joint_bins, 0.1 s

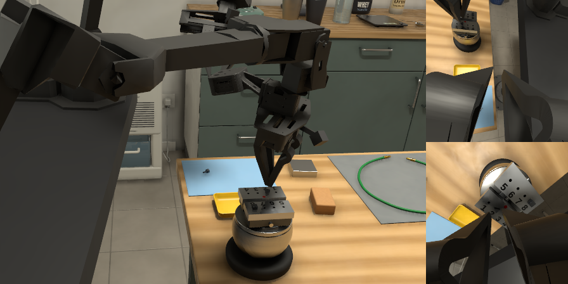R joints 39 34 59 5 91 -116, 439 -142 136, -12 2 -99, -43 -90 3, 15. L joints 43 20 74 40 68 115, 365 25 231, -16 -66 -73, -98 16 7, 13. Camera 309 -712 473, 7 89 -44, 100 -5 5

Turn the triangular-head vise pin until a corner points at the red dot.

128 128 117 128 139 129 54 128 128 128 128 128 128 48
